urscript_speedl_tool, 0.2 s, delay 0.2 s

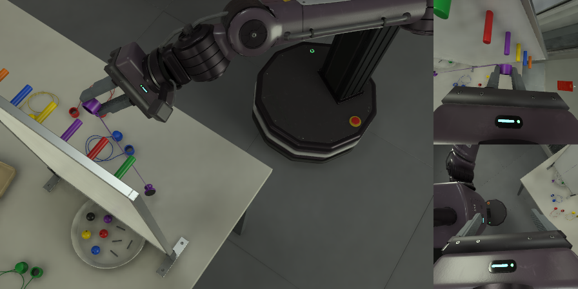R 136 462 801, 20 90 -38, -91 2 -42, 110. L -200 649 340, -86 49 -12, -50 -79 35, 25. Camera 1168, 0 93 38, 100 0 0

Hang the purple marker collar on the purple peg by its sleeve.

speedl(in_tool([0.000, 0.000, 0.000, 0.00, 0.00, 0.00]), a=5) # right
rq_move(0) # right
speedl(in_tool([0.039, -0.003, 0.014, 0.00, 0.00, 0.00]), a=5) # left
rq_move(254) # left
